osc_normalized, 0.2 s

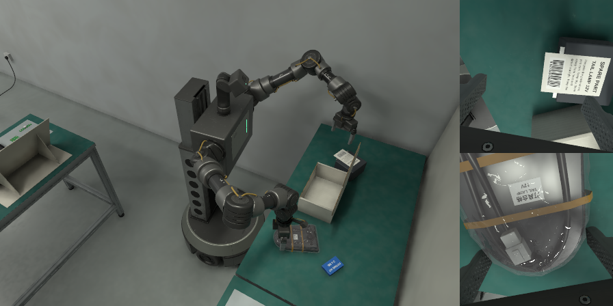R 464 -328 779, 0 0 -100, 36 -93 0, 110. L 588 261 932, 0 0 -100, 81 -59 0, 110. Base. Camera 598 -1112 2097, -30 63 -71, 92 40 -3

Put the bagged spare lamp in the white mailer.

[-0.003, 0.001, 0.000, -0.001, 0.003, 0.000, -0.87, 0.000, 0.000, 0.000, 0.000, 0.000, 0.000, -1.00, 0.000, 0.000, 0.000]
